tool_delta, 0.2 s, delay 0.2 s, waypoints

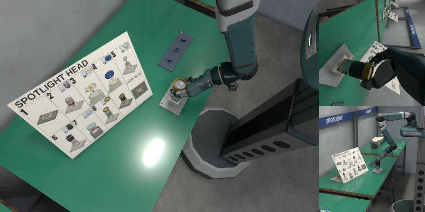R 135 627 362, -49 71 50, -71 0 -70, 60, tips 15 9 124, 24 85 126, 6 84 125. Camera 757, 7 92 40, 100 -8 0

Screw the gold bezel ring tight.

R500500500500500500495t500499500i500496500m500495500
